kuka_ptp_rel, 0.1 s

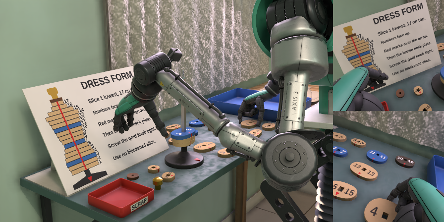R joints 40 84 -76 102 100 -11 5, 420 -337 15, -2 40 -92, 100 4 -1, 39, tips 15 8 125, 15 80 125, 6 43 74, -10 41 66, -21 39 60. L joints -15 28 32 132 59 -82 11, 372 312 173, 1 -39 -92, -100 -1 0, 96, tips 15 12 123, 21 -106 124, 4 -106 125, -13 -107 122, -28 -104 102. Torso joints 280. Camera -295 1054 496, 60 -75 -27, -78 -62 -2

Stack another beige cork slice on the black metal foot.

R: PTP_REL {A1 0.75, A2 0.86, A3 0.12, A4 1.42, A5 -2.95, A6 -0.67, A7 3.48}
R: GRIP(33.9)
R: SET_thumb({thumb_x 0.0, thumb_y 1.3, thumb_z 0.0})
R: SET_index({index_x 0.0, index_y -1.0, index_z 0.0})
L: PTP_REL {A1 -0.05, A2 -0.04, A3 0.09, A4 0.00, A5 0.06, A6 0.00, A7 -0.07}
